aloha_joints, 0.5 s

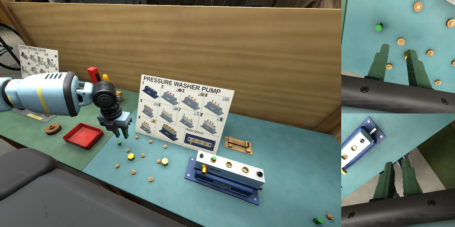R joints 130 63 -80 125 114 -107 91, 350 -282 320, 0 -1 -100, -42 -91 0, 13. L joints 125 68 -118 118 89 -75 59, 407 343 100, -1 -1 -100, 17 -98 1, 29. Torso joints 462. Base. Camera 157 28 545, 69 25 -68, 34 -94 0
[2.176, 1.184, -2.053, 2.063, 1.561, -1.314, 1.028, 0.26, 2.264, 1.103, -1.396, 2.181, 1.990, -1.871, 1.591, 0.12, 0.462, 0.000, 0.000, 0.000]

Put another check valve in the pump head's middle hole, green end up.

[2.090, 1.246, -2.100, 1.980, 1.488, -1.220, 0.906, 0.26, 2.260, 1.103, -1.399, 2.182, 1.987, -1.870, 1.590, 0.12, 0.463, 0.000, 0.000, 0.000]
